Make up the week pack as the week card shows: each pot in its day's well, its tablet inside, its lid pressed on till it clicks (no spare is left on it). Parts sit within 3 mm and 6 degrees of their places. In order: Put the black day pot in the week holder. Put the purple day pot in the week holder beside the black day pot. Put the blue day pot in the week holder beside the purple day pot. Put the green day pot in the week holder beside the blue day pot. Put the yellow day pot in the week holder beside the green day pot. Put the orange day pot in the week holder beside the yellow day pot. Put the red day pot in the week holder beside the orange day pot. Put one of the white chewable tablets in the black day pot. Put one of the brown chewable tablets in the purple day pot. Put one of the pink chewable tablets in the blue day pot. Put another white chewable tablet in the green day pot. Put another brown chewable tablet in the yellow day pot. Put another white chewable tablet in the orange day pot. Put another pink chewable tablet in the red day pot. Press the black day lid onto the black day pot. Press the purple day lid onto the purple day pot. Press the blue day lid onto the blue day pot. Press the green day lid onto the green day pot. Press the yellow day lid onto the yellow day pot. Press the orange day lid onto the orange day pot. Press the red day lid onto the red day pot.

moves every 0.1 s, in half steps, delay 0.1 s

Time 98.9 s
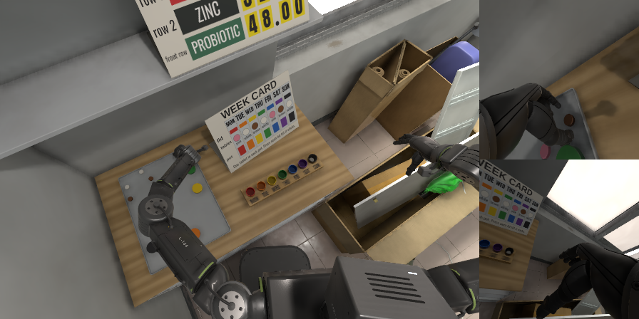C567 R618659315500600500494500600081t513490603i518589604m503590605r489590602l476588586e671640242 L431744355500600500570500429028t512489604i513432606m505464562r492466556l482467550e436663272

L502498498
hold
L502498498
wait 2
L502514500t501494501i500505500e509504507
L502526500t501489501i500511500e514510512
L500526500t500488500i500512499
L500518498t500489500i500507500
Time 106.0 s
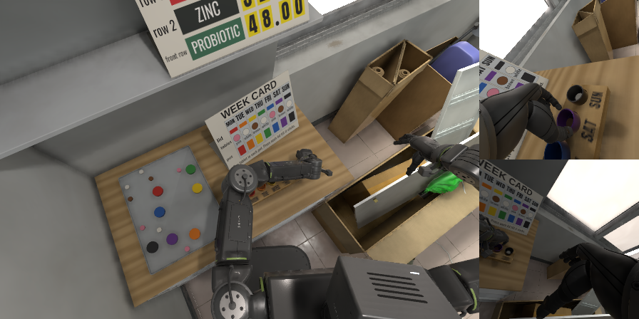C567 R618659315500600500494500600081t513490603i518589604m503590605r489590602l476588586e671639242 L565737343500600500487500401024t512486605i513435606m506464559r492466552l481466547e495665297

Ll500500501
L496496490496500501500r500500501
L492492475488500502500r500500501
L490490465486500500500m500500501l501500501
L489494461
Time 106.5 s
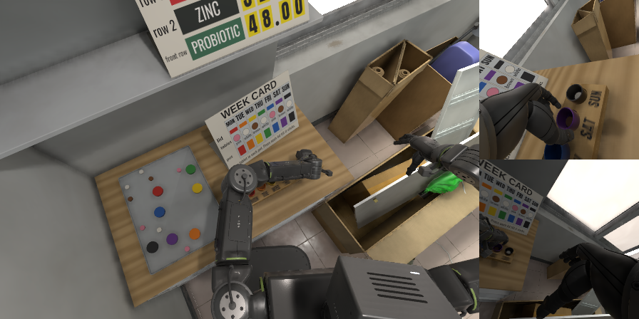C567 R618659315500600500494500600081t513490603i518589604m503590605r489590602l476588586e671639242 L565736342499600498487498401028t512489604i513433606m506464562r492466555l481466548e494665297

L491508469
L493530481498500500500l500501501
L496542490e508518497
L497536494e512516498
L500522498
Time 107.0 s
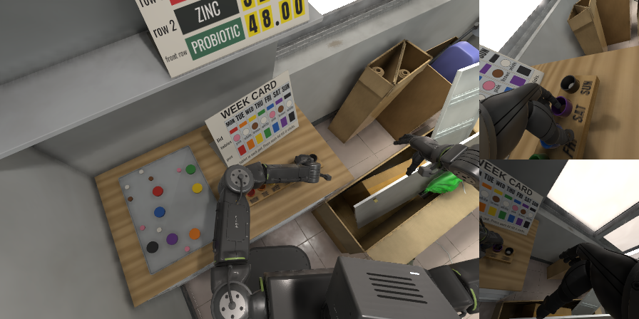C567 R618659315500600500494500600081t513490603i518589604m503590605r489590602l476588586e671639242 L564739337499600493487493401028t512489604i513433606m506464563r492466556l482467550e492666296

L504508499
L504504499
Li500499500
L502492500
L500474500
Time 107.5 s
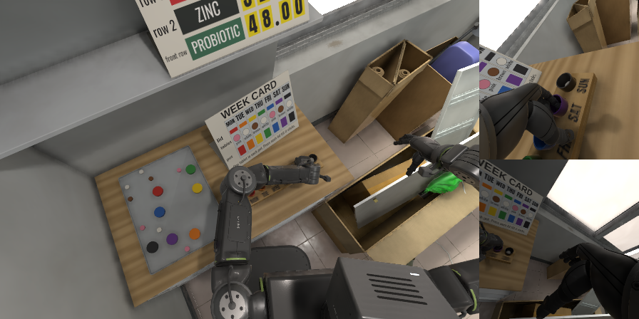C567 R618659315500600500494500600081t513490603i518589604m503590605r489590602l476588586e671639242 L564742337499600494487493401028t512489604i512433606m506464563r492466556l482467550e494667296

L499460504
L498456512
L500464522504500499500
L500474535512500498500
L501484532514500498500
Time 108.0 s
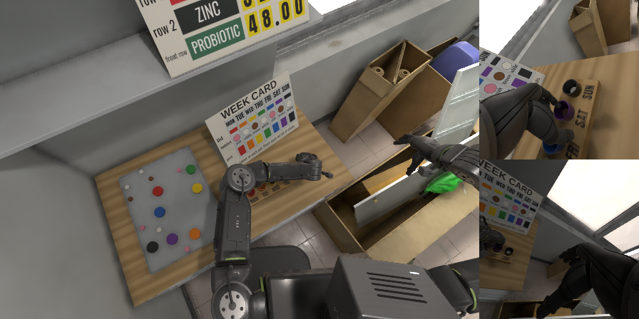C567 R618659315500600500494500600081t513490603i518589604m503590605r489590602l476588586e671639242 L565736339499600494487494401028t512489604i513432606m506464563r492466556l482467550e493664297

L499492520
L499496508506500499500
L498498500
hold
hold
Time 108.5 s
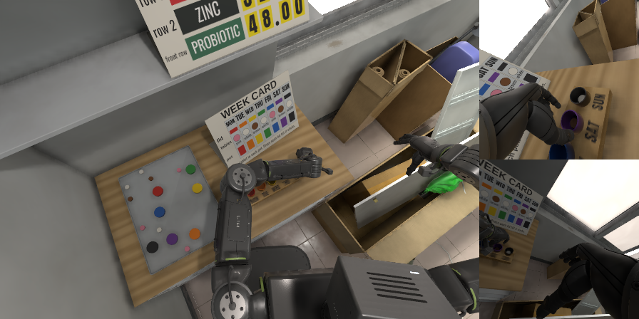C567 R618659315500600500494500600081t513490603i518589604m503590605r489590602l476588586e671639242 L565734344500600500487500401028t512489604i513432606m506464563r492466556l482467550e494664297

L480494489500498500500
L458490479500496500500e464484502
L429490465500492500500e433478499
L405494455500490500500e418480496
L388496450500488500500
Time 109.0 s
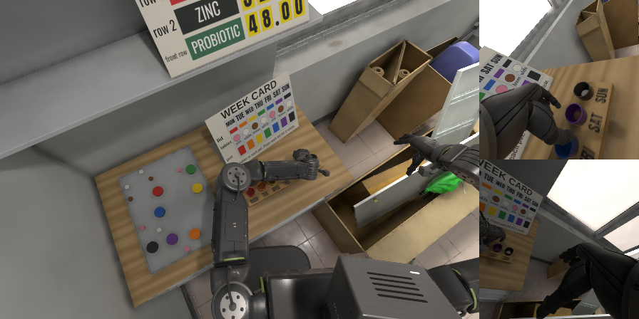C567 R618659315500600500494500600081t513490603i518589604m503590605r489590602l476588586e671640242 L560733341500600500489500401028t512489604i513432606m506464563r492466556l482467550e488662297

L374498448498488500500
L368500449498486500500e386490471
L362500452498486500500e386486462
L361500457498486500500e387482454
L360500461498486502500
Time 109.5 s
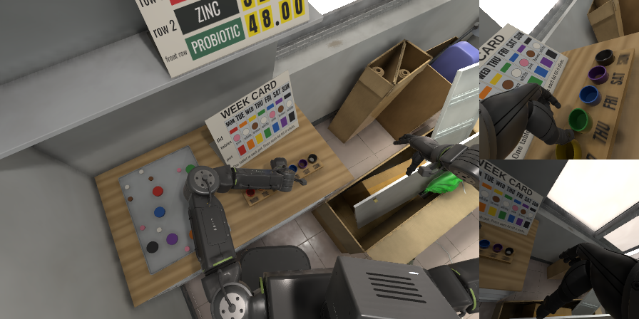C567 R618659315500600500494500600081t513490603i518589604m503590605r489590602l476588586e671640242 L535733331501600501498501400028t512489604i513432606m506464563r492466556l482467550e465659292

L359498467498486502500
L358498473498486500500
L355500480500486500500e397488418
L353500484500486500500e408488414
L354500490500486502500e416482413
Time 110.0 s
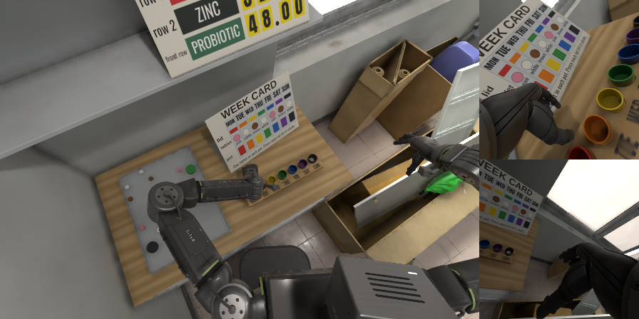C567 R618659315500600500494500600081t513490603i518589604m503590605r489590602l476588586e671640242 L505733325501600500507500400028t512489604i513432606m506464563r492466556l482467550e441657278

L357500496498486502500
L357500504498486500500
L357500508500486500500
L358498514500486500500
L359498520500486500500
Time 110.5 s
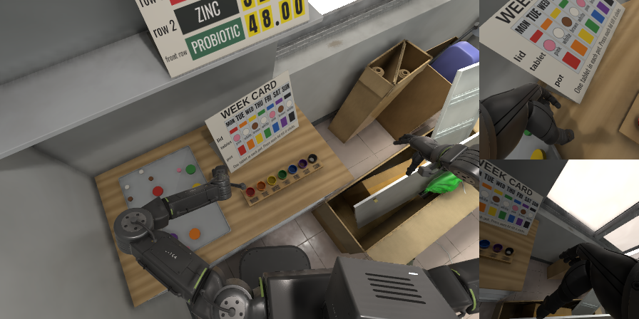C567 R618659315500600500494500600081t513490603i518589604m503590605r489590602l476588586e671640242 L475733325500600500517500401028t512489604i513432606m506464563r492466556l482467550e426655260

L360498526500486502500
L361498532500486502500
L362498538500486502500
L365502541502486500500
L373520542502488500500
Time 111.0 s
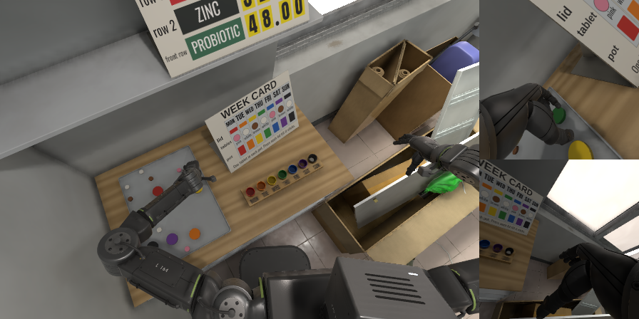C567 R618659315500600500494500600081t513490603i518589604m503590605r489590602l476588586e671640242 L446733331500600499527499404028t512489604i513432606m506464563r492466556l482467550e420655248

L387542539502488502500
L411556535500490502500
L435560525
L462544517
L483524507502498502500
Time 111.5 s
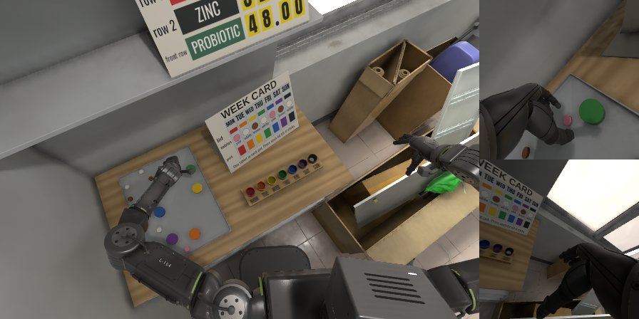C567 R618659315500600500494500600081t513490603i518589604m503590605r489590602l476588586e671640242 L424741339501600499534499406028t512489604i513432606m506464563r492466556l482467550e422658253

L496508501
hold
hold
hold
hold
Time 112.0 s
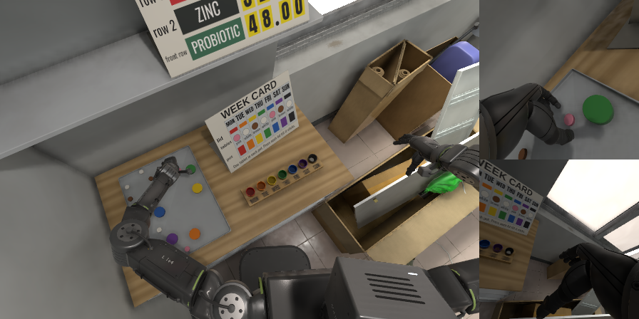C567 R618659315500600500494500600081t513490603i518589604m503590605r489590602l476588586e671640242 L422744340500600500535500406028t512489604i513432606m506464563r492466556l482467550e423660255

hold
L504498499
hold
hold
hold
L502500498
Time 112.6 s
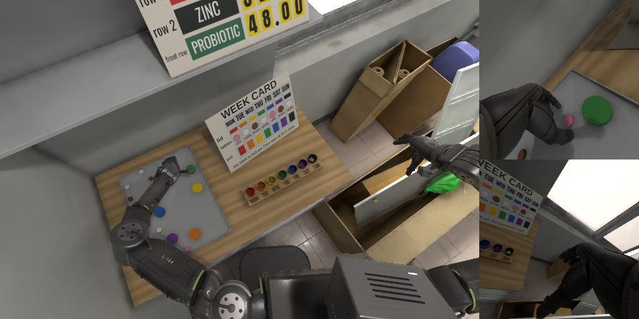C567 R618659315500600500494500600081t513490603i518589604m503590605r489590602l476588586e671640242 L422744340500600500535500406028t512489604i513432606m506464563r492466556l482467550e423660255

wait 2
L502512498t500494500i500506500
L502522498t500489500i500512500
L501524496t500488500i500512500
L499518496t500489500i500507500
L500508498t500496500i500506500
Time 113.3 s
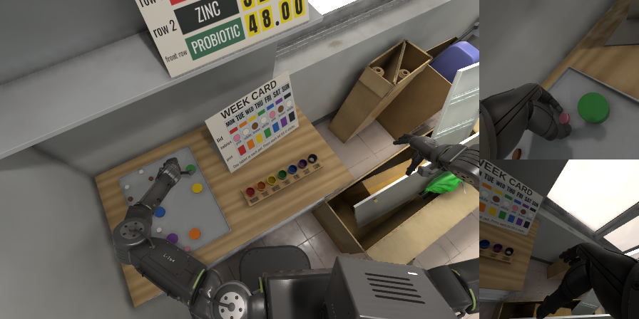C567 R618659315500600500494500600081t513490603i518589604m503590605r489590602l476588586e671640242 L422748340500600500535500406013t512479605i513443606m506464563r492466556l482467550e424661256

Lt500497500
Lt501499499i501505499
Lt501493498i502509497m500500498r500500498l501500499
Lt501490497i502512496m500500497l501500498
Lr500500497
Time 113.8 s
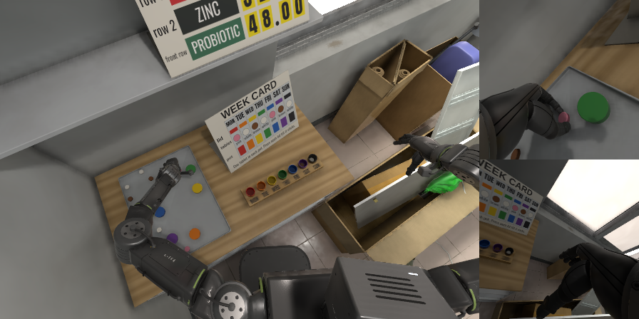C567 R618659315500600500494500600081t513490603i518589604m503590605r489590602l476588586e671640242 L422748340500600500535500406009t513476604i513447605m506463562r492466555l482467550e424662256

L501496496t500489497m500500497l501500498
L503488495t501488497i502512497m500500497r500500498l501500498
L518464487500502500500r500500498
L539442477500506500500m500500497r500500498l500500498
L567430464500510500500
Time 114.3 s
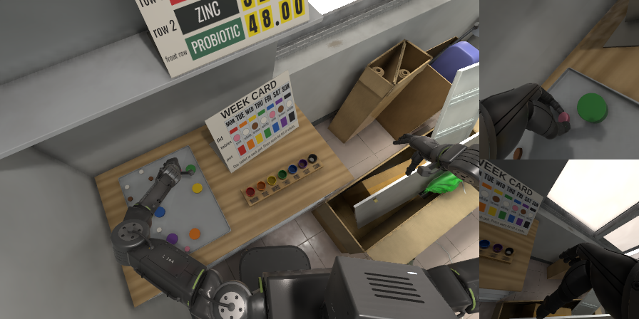C567 R618659315500600500494500600081t513490603i518589604m503590605r489590602l476588586e671640242 L424745339500600500534500406008t513476604i513447606m506463557r492467552l483467547e423661255

L591434452500512500500t501489497i501511496m500500497r500500498l500500498
L611454447500514500500t501490497i501510496r500500498
L625474446500516498500t501491498i501510497m500500498l500499498
L633490449498518498500t501489497m500499498r500499498
L638496452498518498500i501511497
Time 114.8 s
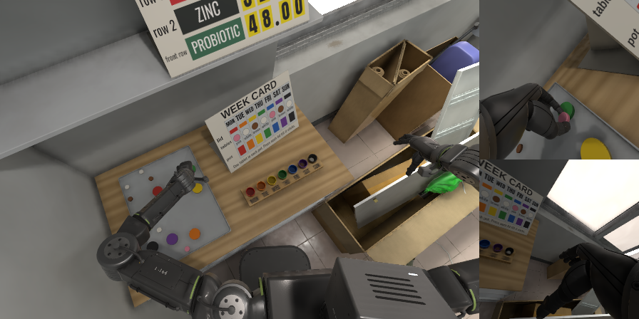C567 R618659315500600500494500600081t513490603i518589604m503590605r489590602l476588586e671640242 L444735330500600501525501403008t513476604i513447605m506463554r492467549l482467544e420658246

L639498458498520500500i502512496l500499499e514504536
L640498462500520500500r500499499e520504547
L643498470500518498500e529508562
L642500476500518498500e539510575
L643500484500518498500e549510585
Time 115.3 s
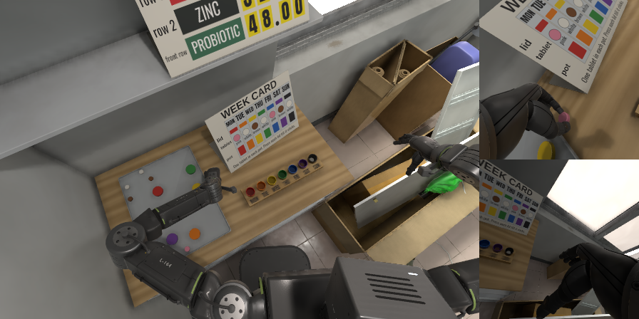C567 R618659315500600500494500600081t513490603i518589604m503590605r489590602l476588586e671640242 L473735322499600500512500401008t513476604i513447605m506462553r492465547l482465543e422659253

L642500490500518498500t501488496r499499500
L644500498500518500500
L645498504500518500500
L642498512500518500500e591514592
L641498519500518498500e600514587
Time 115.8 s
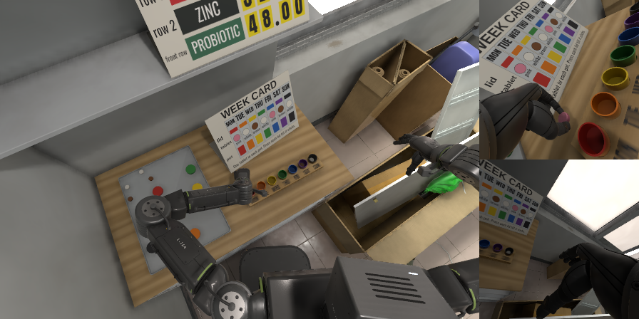C567 R618659315500600500494500600081t513490603i518589604m503590605r489590602l476588586e671640242 L503735322499600500500500400008t513476604i513447605m506462553r491464547l482465543e435662272

L640498525500518498500e605510580
L639498529502518498500e609512571
L636498538502518498500e612508562
L633498542502518500500
L623496546502518500500
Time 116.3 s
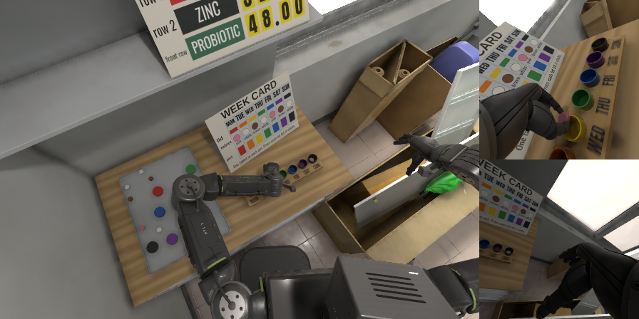C567 R618659315500600500494500600081t513490603i518589604m503590605r489590602l476588586e671640242 L532735328500600500487499401008t513476604i513447605m506462553r491464547l482465543e457664288

L611498544502516500500
L587502536502512498500
L562506528502510498500e563510514
L533506517
L514502508
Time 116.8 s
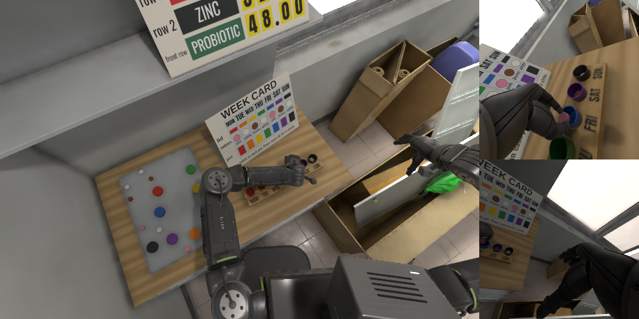C567 R618659315500600500494500600081t513490603i518589604m503590605r489590602l476588586e671640242 L553736336500600499477499403008t513476604i513447605m506462553r491464547l482465543e476667295

Lt502489497
hold
hold
hold
hold
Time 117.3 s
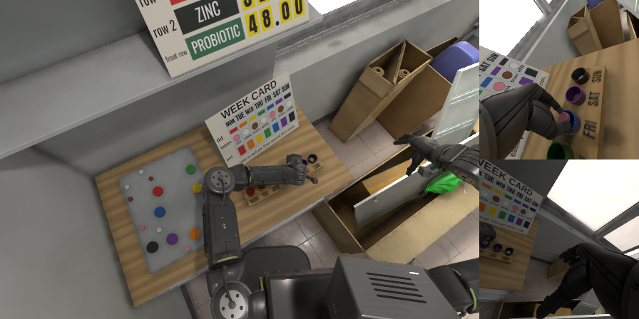C567 R618659315500600500494500600081t513490603i518589604m503590605r489590602l476588586e671640242 L554736337500600500476500403008t514476604i513448605m506462553r491464547l482465543e478667295

L494500499
hold
hold
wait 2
L497500496t500494499i500506499
L497502496t499500500i500501500
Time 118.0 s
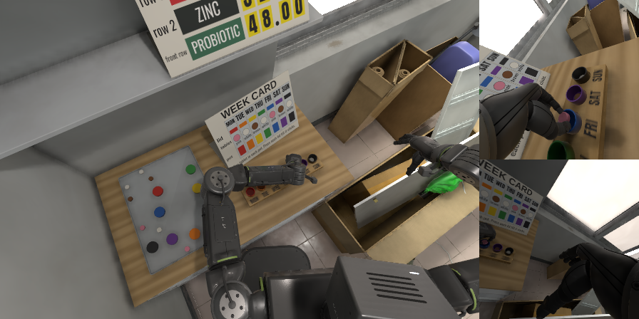C567 R618659315500600500494500600081t513490603i518589604m503590605r489590602l476588586e671640242 L553736337500600500476500403008t514476604i513448605m506462553r491464547l482465543e478667295

Lt500501500i500499500
Lt500502500i500499500
Lt500502500i500498500
Lt500502500i500497500
Lt500508500i500491500m500501504r500500501l500500502
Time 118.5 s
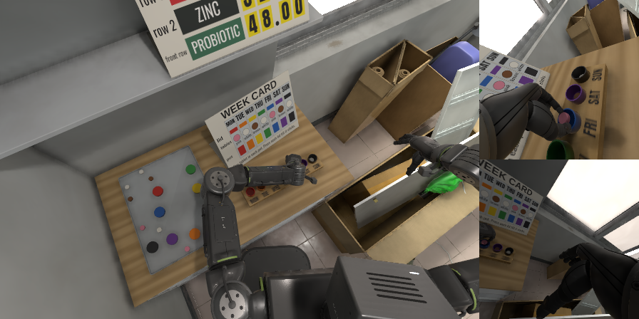C567 R618659315500600500494500600081t513490603i518589604m503590605r489590602l476588586e671640242 L553737337500600500476500403012t513479604i513445606m506462552r491464547l482465543e478667295

Lt500511500i500488500m500500505r500502505l500501502
Lt500508500m499500506l500502505
Lm499500505r500501503l500501503
Lm500500504r500500502
Lt500501500m500501503r500500502l501500501
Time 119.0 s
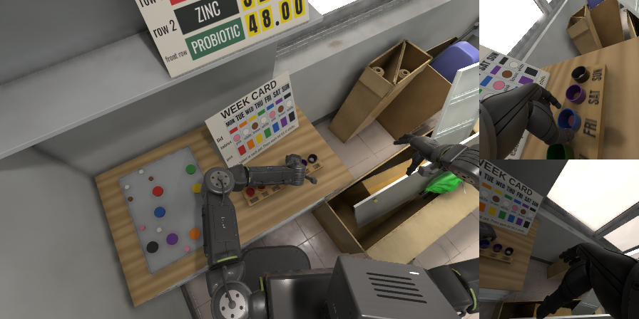C567 R618659315500600500494500600081t513490603i518589604m503590605r489590602l476588586e671640242 L553737337500600500476500403028t513488604i513433606m505463560r491466552l481467547e478667295

L498496488496500501500l501500501
L494490475488500502500m500500501r500500502l501500501
L492488465486500502500m500500501l500500501
L491492461r500500502l500500501
L493508469l500500501
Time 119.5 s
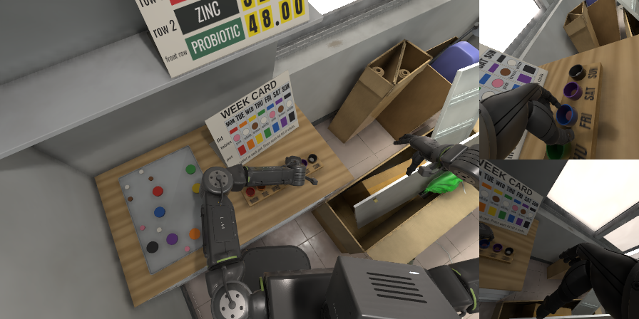C567 R618659315500600500494500600081t513490603i518589604m503590605r489590602l476588586e671640242 L552736333499600495476495403028t513489604i513433606m505463562r491466555l482467548e477666295

L495532481l500500501
L496542490498500502500e510520498
L499536494e512514500
L497522496
L496508499
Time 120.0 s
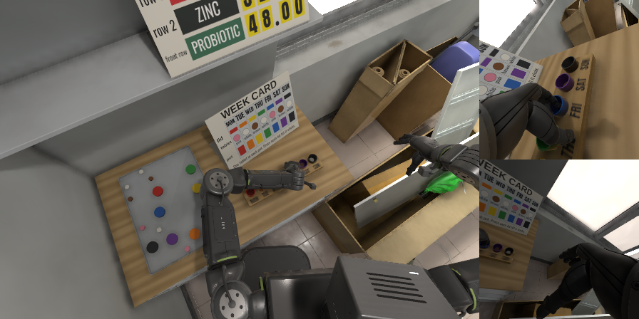C567 R618659315500600500494500600081t513490603i518589604m503590605r489590602l476588586e671640242 L552741330498600493476493403028t513489604i513433606m505464562r491466556l482467550e477669295

L494504499
L494502499
L496492499
L496474499
L499460504i500500499
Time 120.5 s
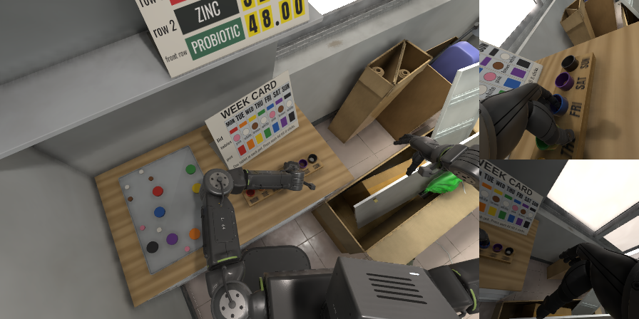C567 R618659315500600500494500600081t513490603i518589604m503590605r489590602l476588586e671640242 L551741330498600493476493403028t513489604i513433606m505464562r491466556l482467550e477669295

L502456512
L506464523504500497500
L510476535511500496500i500499500
L510486533513500496500
hold
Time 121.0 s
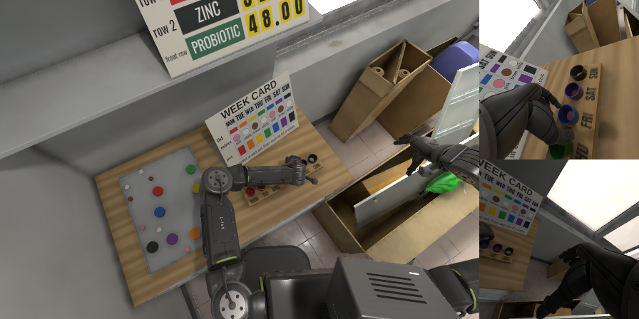C567 R618659315500600500494500600081t513490603i518589604m503590605r489590602l476588586e671640242 L553734335499600496476496403028t513489604i513432605m505464562r491466556l482467550e477666295

hold
hold
L498498498502500500500
hold
hold
L472500493500496500500e481494497
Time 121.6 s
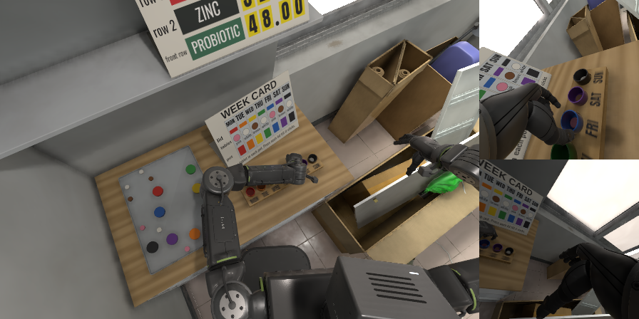C567 R618659315500600500494500600081t513490603i518589604m503590605r489590602l476588586e671640242 L553734337500600500476500403029t513489604i513432605m505464562r491466556l482467550e477666295

L443498485500490500500e456490491
L405498478500484500500e424492480
L382498471500478500500e408494471
L367500470500476500500e396492461
L361500469500476500500e395490453
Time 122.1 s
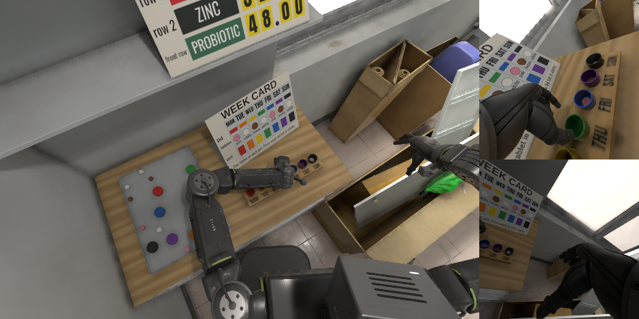C567 R618659315500600500494500600081t513490603i518589604m503590605r489590602l476588586e671640242 L538734333500600500486500401029t513489604i513432605m505464562r491466556l482467550e467665292

L361500471500476500500e395492445
L359498471498476500500e400492438
L360498473498474500500e405488433
L358498473498474500500e410488426
L358500475500474500500e413488419
